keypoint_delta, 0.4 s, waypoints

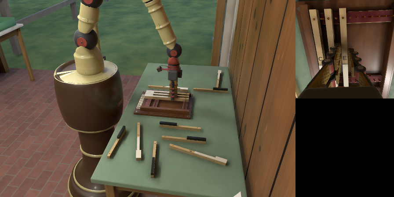R 121 766 1281, 0 100 0, -20 0 -98, 16. Base. Camera 1640, -2 52 85, 100 3 0

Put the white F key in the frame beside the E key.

R500456488508500514494501490
